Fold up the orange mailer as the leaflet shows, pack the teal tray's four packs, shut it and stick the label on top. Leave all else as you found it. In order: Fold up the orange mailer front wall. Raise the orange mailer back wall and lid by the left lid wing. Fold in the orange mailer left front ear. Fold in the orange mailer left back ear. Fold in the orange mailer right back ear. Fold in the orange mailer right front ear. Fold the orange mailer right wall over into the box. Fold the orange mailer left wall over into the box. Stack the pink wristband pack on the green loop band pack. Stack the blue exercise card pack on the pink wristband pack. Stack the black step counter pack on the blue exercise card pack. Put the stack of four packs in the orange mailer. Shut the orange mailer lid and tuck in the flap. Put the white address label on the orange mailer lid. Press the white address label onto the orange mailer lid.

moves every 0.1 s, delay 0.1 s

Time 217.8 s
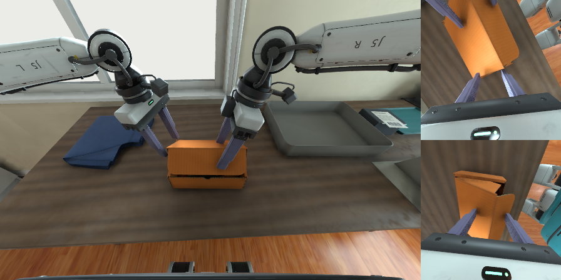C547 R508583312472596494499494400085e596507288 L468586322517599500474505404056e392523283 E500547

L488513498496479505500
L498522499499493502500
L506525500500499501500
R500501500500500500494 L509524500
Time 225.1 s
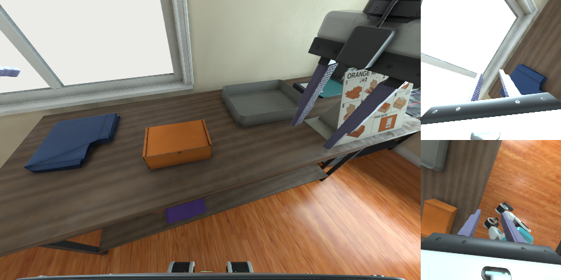C547 R551550299500600500550500414060e616498264 L364534349482544588572567481050e364537223 E500547

B448503437
B455503446
B464502457
L499501500 B475501470
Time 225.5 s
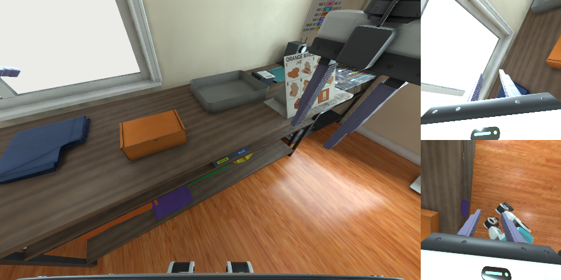C547 R551550300500600500550500414060e616498265 L364534349482544588572567482050e363537223 E500547

R499500502 B488500485
L498501500500500500500 B500500493
B508500490
B514499480
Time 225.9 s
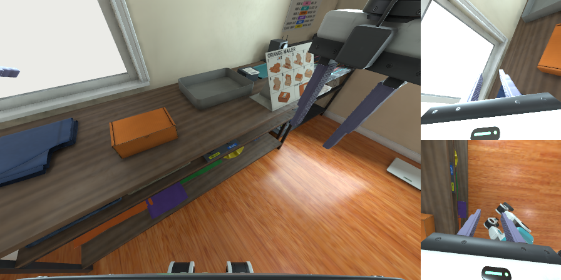C547 R551550300500600501550500414060e616498265 L363534348482543588572567482050e364538223 E500547

L502500502 B520499468
L502500502 B526499458
B531499450
L500501501 B536498442
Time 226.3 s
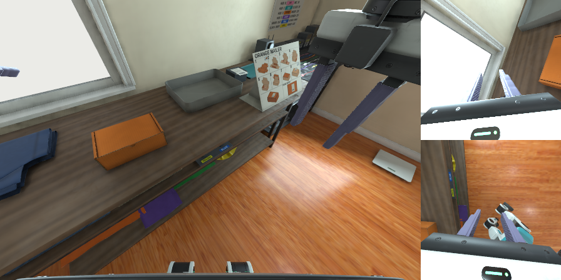C547 R551550300500600500550500414060e616498265 L363534349482543588572567482050e364538223 E500547

R501500500 L501500501 B540497435
B544497429
R501501500 L501500501 B547497425
B549497423
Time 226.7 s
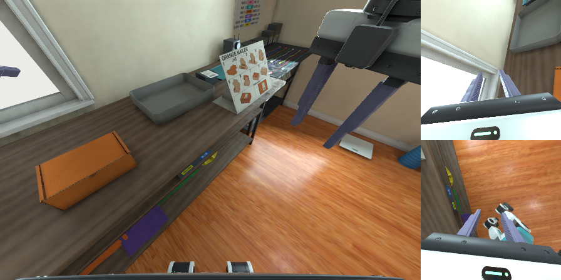C547 R551550300500600500550500414060e616498264 L364534349482543588572567481050e364537223 E500547

B550496421
R501500500 B550496421
B549496422
B547497425
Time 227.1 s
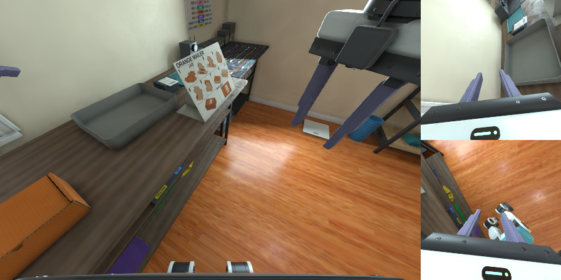C547 R551550300500600500550500414060e616498264 L364535349482544588572567481050e364537223 E500547

B544497429
B541497435
B537498441
B532499449
